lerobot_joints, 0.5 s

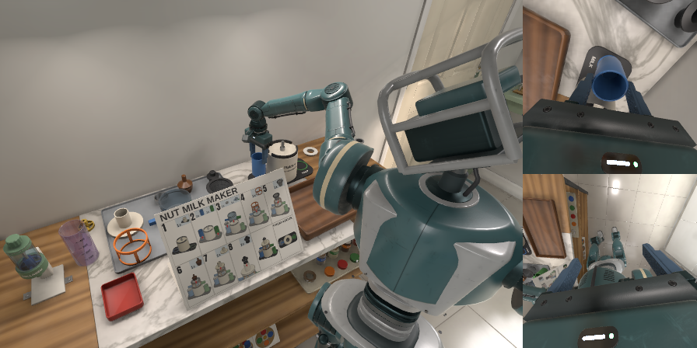R joints 160 24 -116 85 -30 106 -126, 333 -115 1419, 0 0 -100, 0 -100 0, 110. L joints 105 29 108 83 73 68 70, 246 668 1002, 0 -1 -100, 6 100 0, 56. Torso joints 483. Base. Camera -530 -31 1734, 59 52 -62, 66 -75 0
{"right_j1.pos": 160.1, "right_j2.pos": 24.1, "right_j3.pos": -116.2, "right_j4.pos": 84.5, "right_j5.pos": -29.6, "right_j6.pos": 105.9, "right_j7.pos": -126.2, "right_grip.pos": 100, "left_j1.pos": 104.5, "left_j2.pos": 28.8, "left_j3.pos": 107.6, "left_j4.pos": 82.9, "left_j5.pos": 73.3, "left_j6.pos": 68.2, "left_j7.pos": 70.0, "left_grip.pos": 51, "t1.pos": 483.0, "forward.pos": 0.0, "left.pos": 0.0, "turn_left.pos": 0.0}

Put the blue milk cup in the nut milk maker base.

{"right_j1.pos": 160.1, "right_j2.pos": 24.1, "right_j3.pos": -116.2, "right_j4.pos": 84.5, "right_j5.pos": -29.6, "right_j6.pos": 105.9, "right_j7.pos": -126.2, "right_grip.pos": 100, "left_j1.pos": 101.9, "left_j2.pos": 30.0, "left_j3.pos": 111.0, "left_j4.pos": 81.9, "left_j5.pos": 75.2, "left_j6.pos": 65.7, "left_j7.pos": 69.7, "left_grip.pos": 46, "t1.pos": 483.0, "forward.pos": -0.1, "left.pos": 0.0, "turn_left.pos": 0.0}
